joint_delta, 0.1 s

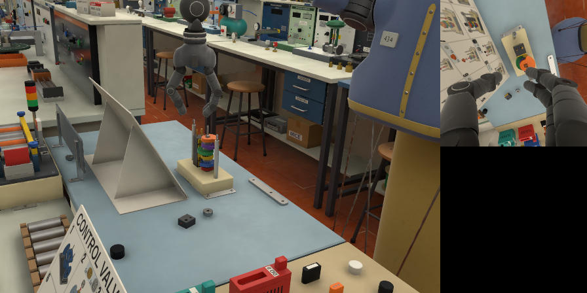R joints 120 38 -120 114 -71 17 9, 703 -213 233, -1 0 -100, -89 45 1, 44, tips 0 -34 176, 15 33 178, -15 32 178. Torso joints 693. Base. Camera 1208 801 567, -47 -80 -37, -87 49 3

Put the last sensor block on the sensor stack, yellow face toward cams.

R481472511471504496678501t500500500i500500500m500500500 B500500500
